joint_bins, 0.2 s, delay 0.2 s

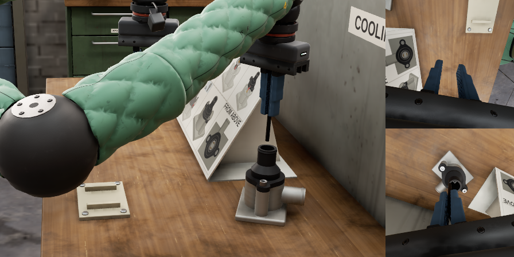R joints 86 59 -70 100 91 -106 7, 776 -412 204, 0 0 -100, -55 84 0, 6. L joints 102 8 -87 103 -78 92 -10, 598 -220 203, 0 0 -100, -96 26 0, 26. Torso joints 584. Base. Camera 367 -1386 543, 25 90 -34, 97 -26 4

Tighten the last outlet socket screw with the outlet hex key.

131 122 124 125 129 129 47 0 128 128 128 128 128 128 128 59 127 128 128 128
